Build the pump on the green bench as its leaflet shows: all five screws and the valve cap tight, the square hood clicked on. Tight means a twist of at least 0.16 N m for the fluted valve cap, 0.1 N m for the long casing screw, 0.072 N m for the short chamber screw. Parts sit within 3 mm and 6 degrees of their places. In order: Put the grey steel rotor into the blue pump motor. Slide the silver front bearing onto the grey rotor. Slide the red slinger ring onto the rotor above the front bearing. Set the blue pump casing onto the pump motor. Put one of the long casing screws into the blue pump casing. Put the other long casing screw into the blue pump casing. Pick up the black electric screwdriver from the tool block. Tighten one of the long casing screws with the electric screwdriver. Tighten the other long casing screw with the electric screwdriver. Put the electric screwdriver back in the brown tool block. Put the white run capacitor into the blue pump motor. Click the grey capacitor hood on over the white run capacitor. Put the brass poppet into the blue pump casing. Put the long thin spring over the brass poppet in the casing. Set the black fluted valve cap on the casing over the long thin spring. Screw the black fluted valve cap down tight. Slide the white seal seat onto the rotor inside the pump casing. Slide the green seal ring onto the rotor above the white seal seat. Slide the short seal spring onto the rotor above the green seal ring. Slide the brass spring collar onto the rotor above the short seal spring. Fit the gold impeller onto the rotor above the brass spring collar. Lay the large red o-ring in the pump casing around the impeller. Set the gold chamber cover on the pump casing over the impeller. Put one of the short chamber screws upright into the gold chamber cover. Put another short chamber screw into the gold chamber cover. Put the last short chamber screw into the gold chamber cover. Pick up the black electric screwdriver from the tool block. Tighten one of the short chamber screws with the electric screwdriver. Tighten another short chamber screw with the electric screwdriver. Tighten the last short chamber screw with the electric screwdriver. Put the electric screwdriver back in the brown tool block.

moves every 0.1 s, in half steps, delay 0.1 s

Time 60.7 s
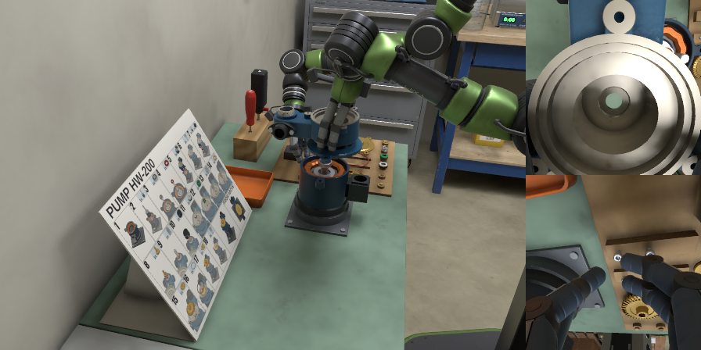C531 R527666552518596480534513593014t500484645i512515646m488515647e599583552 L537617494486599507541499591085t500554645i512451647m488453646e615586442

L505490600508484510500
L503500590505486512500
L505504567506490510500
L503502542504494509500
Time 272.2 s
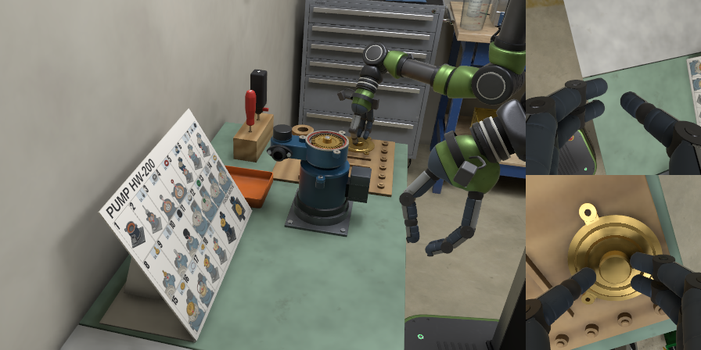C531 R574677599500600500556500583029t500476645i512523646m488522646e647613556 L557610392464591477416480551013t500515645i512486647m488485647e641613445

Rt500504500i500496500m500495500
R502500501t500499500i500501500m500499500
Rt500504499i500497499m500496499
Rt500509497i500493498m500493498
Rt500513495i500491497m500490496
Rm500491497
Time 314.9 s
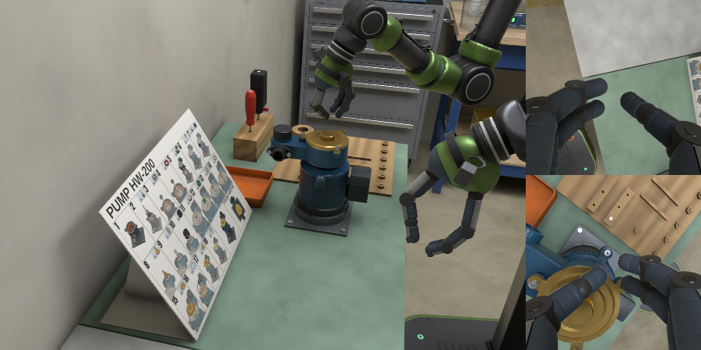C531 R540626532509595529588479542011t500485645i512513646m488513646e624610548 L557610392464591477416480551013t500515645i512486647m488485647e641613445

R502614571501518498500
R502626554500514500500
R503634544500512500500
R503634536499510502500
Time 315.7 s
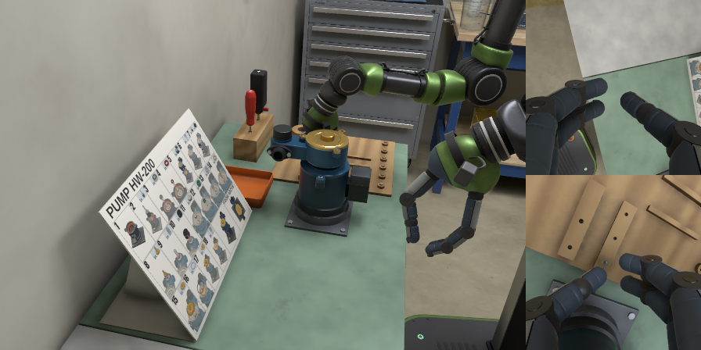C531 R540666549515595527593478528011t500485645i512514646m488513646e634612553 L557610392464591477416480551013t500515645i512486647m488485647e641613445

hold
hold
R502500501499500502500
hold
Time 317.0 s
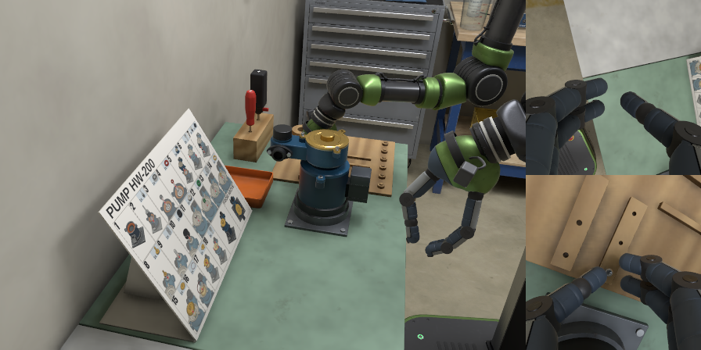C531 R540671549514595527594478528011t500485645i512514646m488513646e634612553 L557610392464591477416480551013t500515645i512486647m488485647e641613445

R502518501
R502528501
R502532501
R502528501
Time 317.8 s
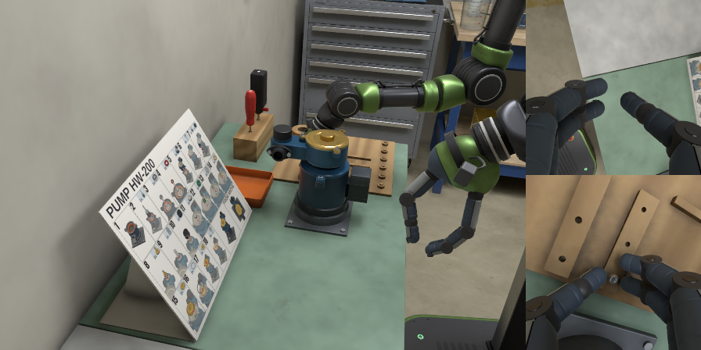C531 R540677549514595527594478528011t500485645i512514646m488513646e633612553 L557610392464591477416480551013t500515645i512486647m488485647e641613445

hold
R504500501t500504500i500496500m500496500
hold
Rt500504500i500496500m500496500
Rt500504500i500495500m500496500
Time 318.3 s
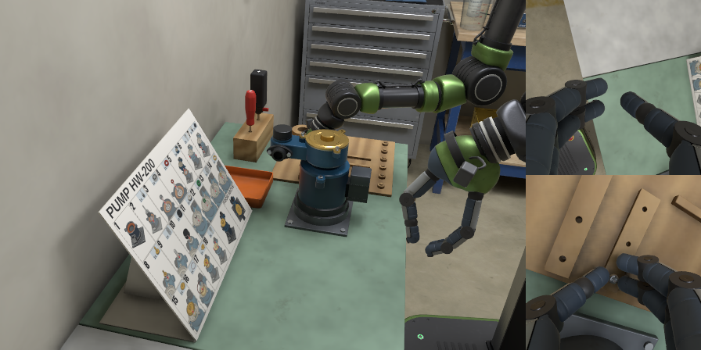C531 R540677549514595527594478528005t500488645i512510646m488510647e634612553 L557610392464591477416480551013t500515645i512486647m488485647e641613445

Rt500499500m500501500
Ri500495500
Rt500502499i500500499m500498499
Ri500501500
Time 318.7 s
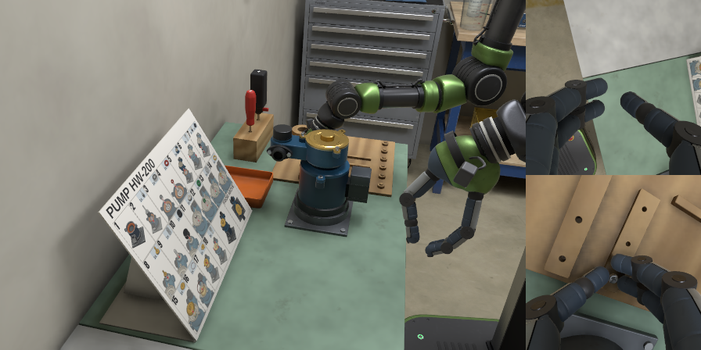C531 R540677549514595527594478528004t500487645i512506646m488510646e634612553 L557610392464591477416480551013t500515645i512486647m488485647e641613445

Ri500502500m500498500
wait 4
R504498501
hold
hold
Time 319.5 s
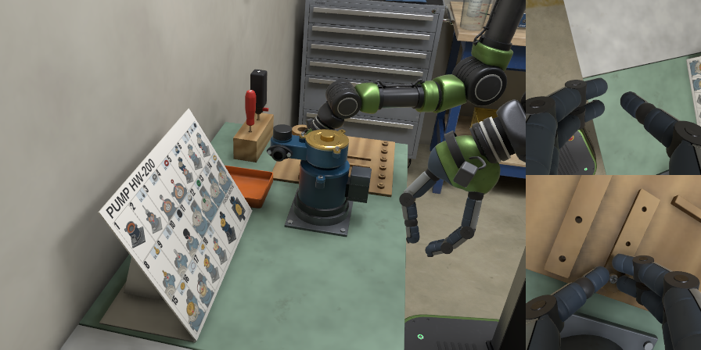C531 R540677549514595527594478528004t500487646i512508646m488509647e634612553 L557610392465591477416480551013t500515645i512486647m488485647e641613445

R502496501
hold
R502494501
R502494501
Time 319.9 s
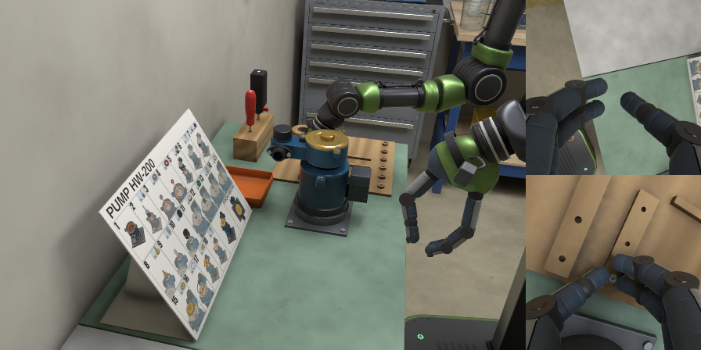C531 R540677549514595527594478528004t500487646i512508646m488509647e634612553 L557610392464591477416480551013t500515645i512486647m488485647e641613445

R502492501
R502492501
hold
hold
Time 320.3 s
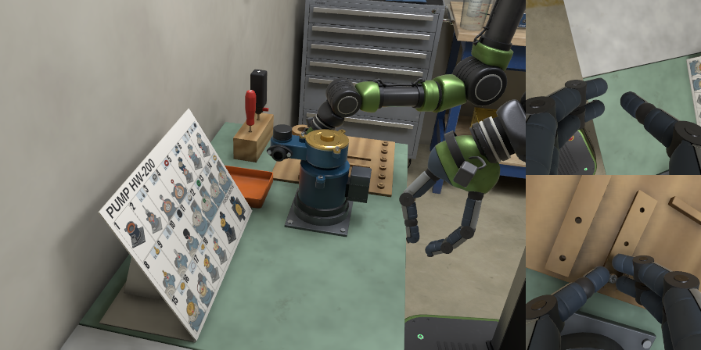C531 R540676549514595527594478528003t500489645i512508646m488509647e634612553 L557610392464591477416480551013t500515645i512486647m488485647e641613445

hold
R502492501
R502482501
R502456499
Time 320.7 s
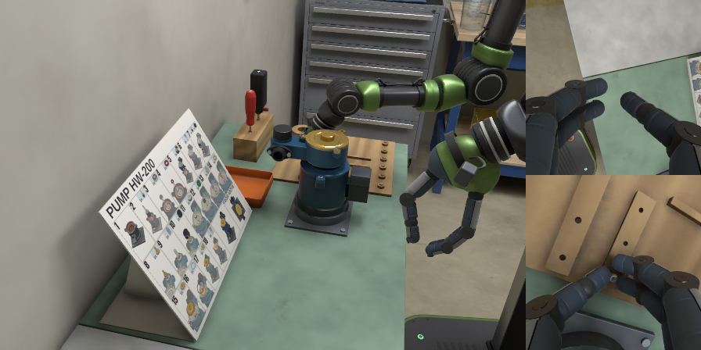C531 R540675549514595527594478528003t500489645i512508646m488509647e634612553 L557610392464591477416480551013t500515645i512486647m488485647e641613445

R503428497500498500500
R504396493
R505378489500496500500t500501500
R507368481500494500500m500498499
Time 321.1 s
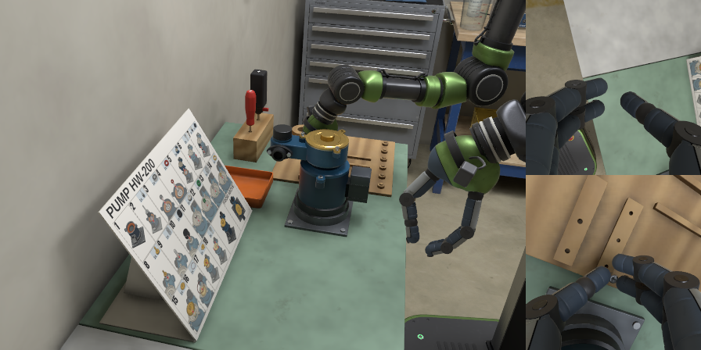C531 R540660548514595527593479529003t500489645i512508646m488509647e634612553 L557610392464591477416480551013t500515645i512486647m488485647e641613445

R510366471501492498500
R513368460501488498500
R513372450501486498500
R517380434501480498500
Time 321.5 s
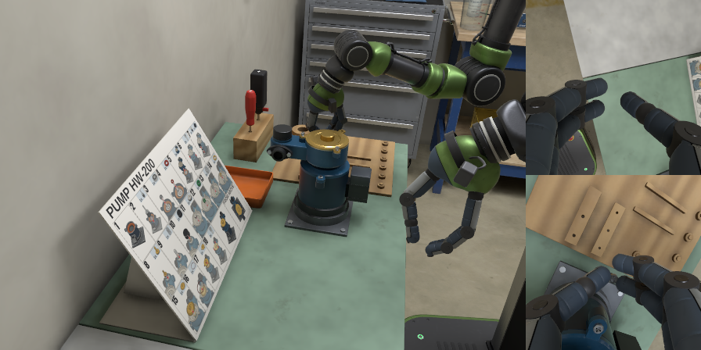C531 R542640543512595528592479534003t500489645i512508646m488509646e630611551 L557610392464591477416480551013t500515645i512486647m488485647e641613445

R522392423501478498500
R524412417501476498500
R522438423500478500500
R518478441500482500500
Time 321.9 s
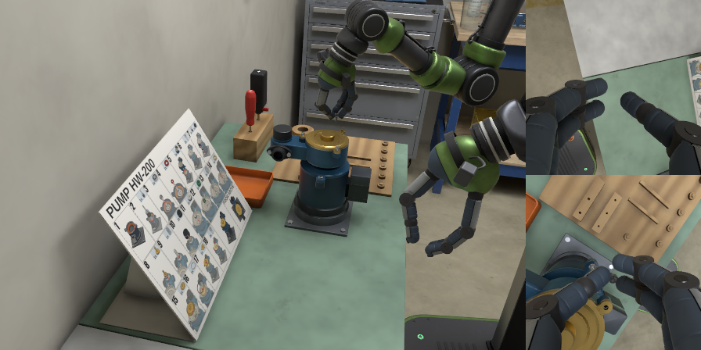C531 R545623531509595529587478545003t500489646i512508646m488509646e625610546 L557610392464591477416480551013t500515645i512486647m488485647e641613445

R512512464
R506530483499494498500
R503532495
hold
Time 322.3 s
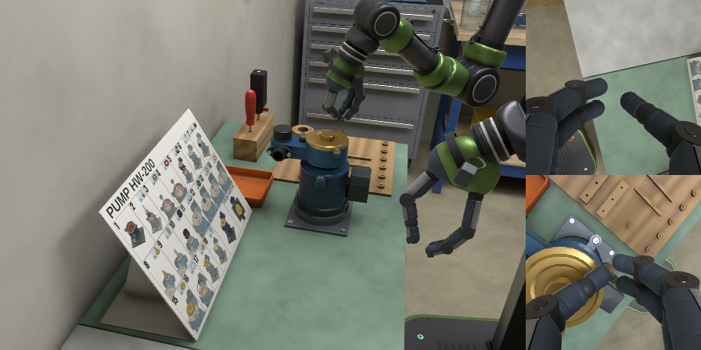C531 R546624524507595530583477551003t500489646i512508646m488509646e626610546 L557610392464591477416480551013t500515645i512486647m488485647e641613445

R502510501
hold
hold
hold
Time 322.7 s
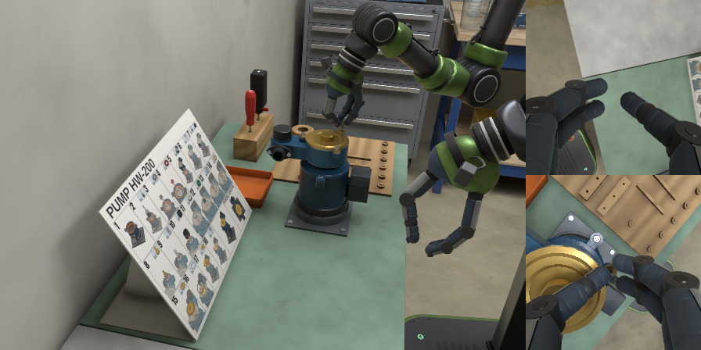C531 R546626524508595530583478551003t500489646i512508646m488509646e627610546 L557610392464591477416480551013t500515645i512486647m488485647e641613445

R501500502499500502500
R503502503501500504500
R504504501
R504506501501500504500
R504506501
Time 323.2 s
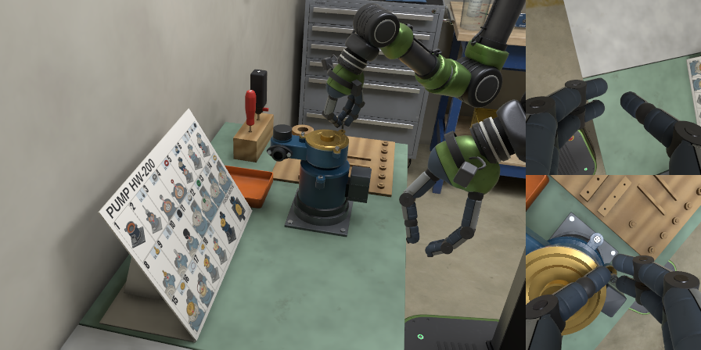C531 R546627524506595530583479551003t500489646i512508646m488509646e628610546 L557610392464591477416480551013t500515645i512486647m488485647e641613445

R504506501501500502500
R502506501
R501506502
R501504502
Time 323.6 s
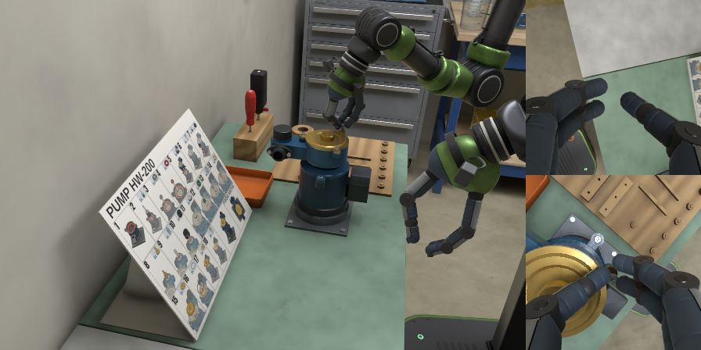C531 R546628524505595531584479551003t500489645i512508646m488509646e629611546 L557610392464591477416480551013t500515645i512486647m488485647e641613445

hold
hold
hold
R502502501
R502504501m500499500
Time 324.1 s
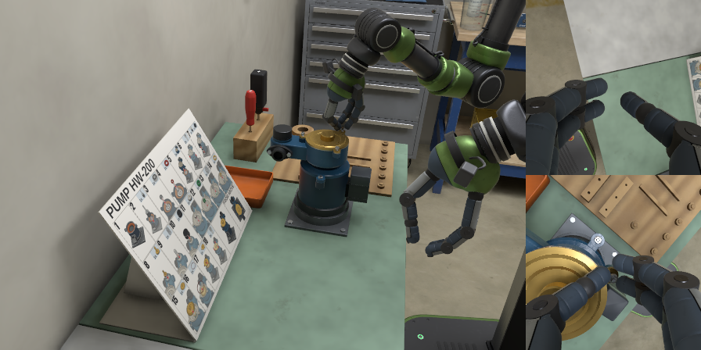C531 R546628524505595531584479551003t500489646i512508646m488509646e629611547 L557610392464591477416480551013t500515645i512486647m488485647e641613445

Rt500501500
Rt500499500i500501500m500501500
Rt500497500i500503500m500502499
Rt500495500i500504500m500503499
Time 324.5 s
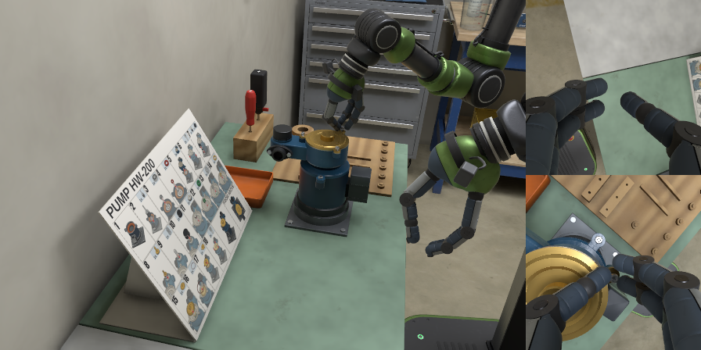C531 R546628524505595531584480551004t500489645i512509646m488511646e629611547 L557610392464591477416480551013t500515645i512486647m488485647e641613445

Rm500503500
Rt500495501
hold
Rt500495502
Rt500495502
Rt500494502
hold
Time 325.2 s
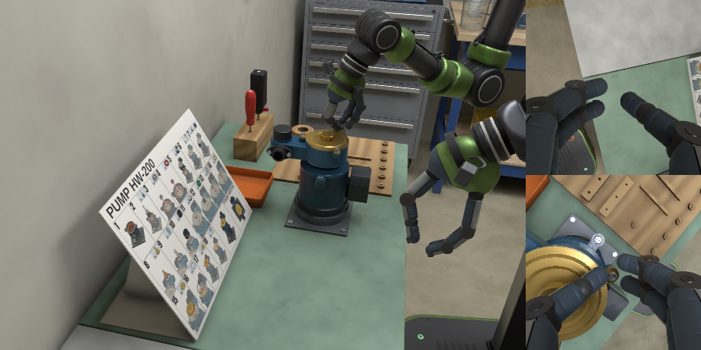C531 R546628524505595531584480551010t500486645i512512646m488513646e629611547 L557610392464591477416480551013t500515645i512486647m488485647e641613445

Rt500494502
Rt500494502
Rt500494502
R501496502
R501486502t500493502
R501466502
R501442502t500499501i500502500
R496430514499498502500t500504499
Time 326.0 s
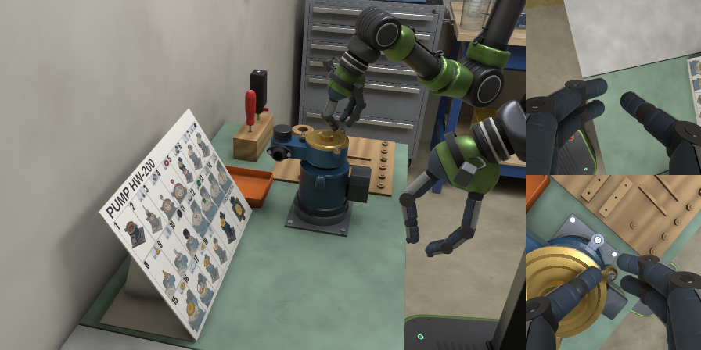C531 R546625524505595531584479551016t500479647i512512646m488513646e627610546 L557610392465591477416480551013t500515645i512486647m488485647e641613445

R486434529498494501500t500505499
R473454557496488501500t500495499i500510500m500509500
R458476582493480502500t500485499i500518500m500518500
R446494604493476502500t500482499i500520500m500520500
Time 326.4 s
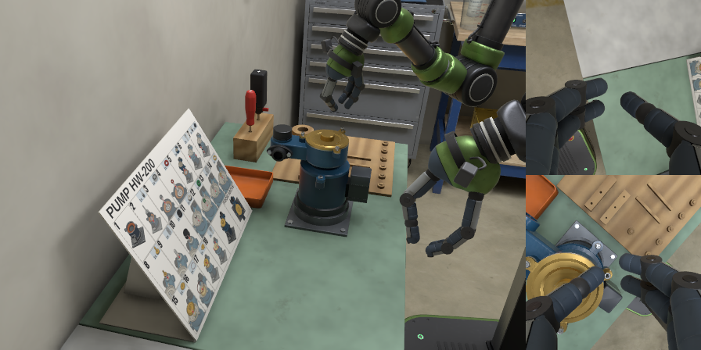C531 R543615529503596529581481555021t500480646i512518646m488518647e622609547 L557610392464591477416480551013t500515645i512486647m488485647e641613445

R439502614491474504500
R438506618491472504500t500494500i500507500
R438508620491472504500
R438510620491472502500
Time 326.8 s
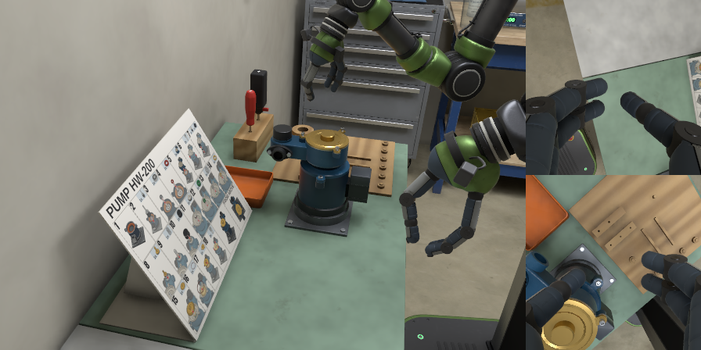C531 R533616548497597524572485568053t500465645i512535647m488534647e617608554 L557610392464591477416480551013t500515645i512486647m488485647e641613445

R436508620491472502500
R438508620491472502500
R438508620491474502500
R438508620491474502500
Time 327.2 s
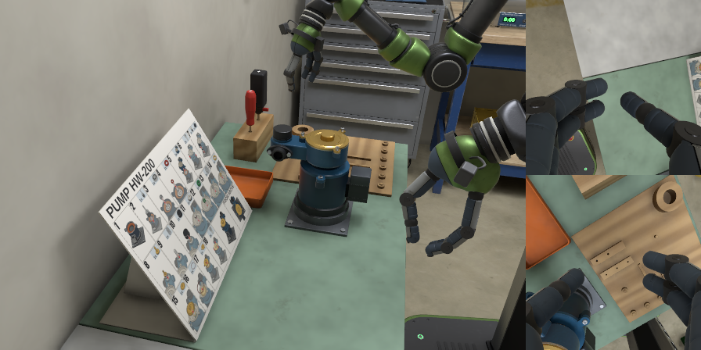C531 R521618568493598518560490580054t500464645i512535647m488535647e608604562 L557610392464591477416480551013t500515645i512486647m488485647e641613445

R436508618489474501500
R436508618489472501500
R436508618490472499500
R439510616492474500500
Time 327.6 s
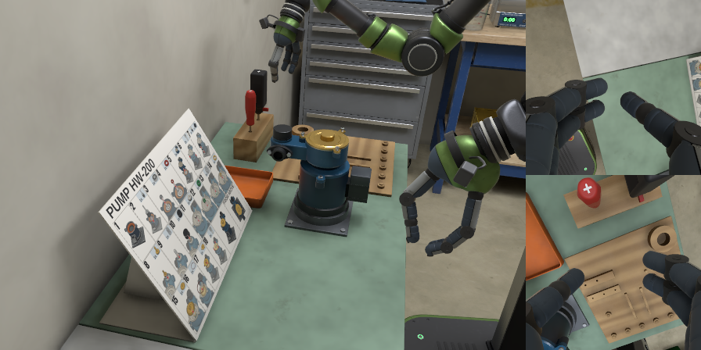C531 R510620588491599510546495588054t500464645i512535647m488535647e597595574 L557610392464591477416480551013t500515645i512486647m488485647e641613445

R442512611492474500500
R451514593494478500500
R465514570496484501500
R479510542498490501500
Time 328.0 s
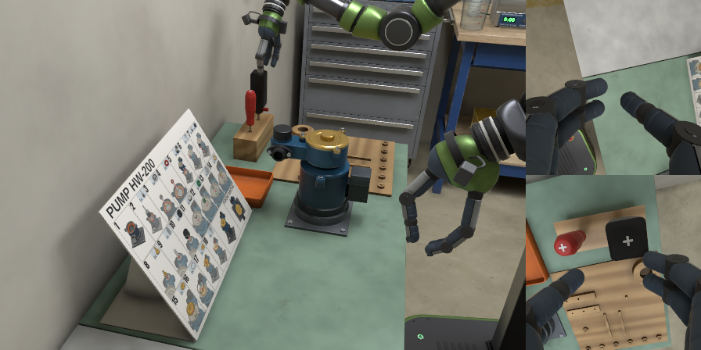C531 R500622606491599504533499594054t500464645i512535647m488535647e587583585 L557610392464591477416480551013t500515645i512486647m488485647e641613445

hold
R498500506
hold
hold
